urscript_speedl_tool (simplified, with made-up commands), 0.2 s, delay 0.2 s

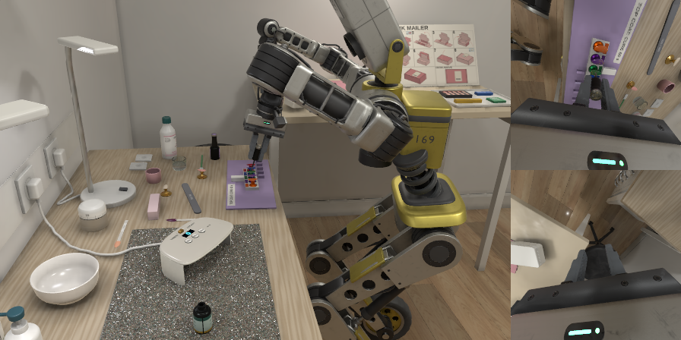R 42 395 1559, 0 100 0, -62 0 -78, 35. L 2 480 1148, -26 97 -2, -96 -26 -8, 18. Base. Camera 1314, 0 42 91, 100 0 0

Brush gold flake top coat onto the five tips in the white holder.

right: speedl(in_tool([0.000, 0.000, 0.000, 0.00, 0.00, 0.00]), a=5)
right: rq_move(174)
left: speedl(in_tool([0.002, 0.029, -0.011, 0.35, -0.01, 0.04]), a=5)
left: rq_move(255)
set_base([0.000, 0.000, 0.00])
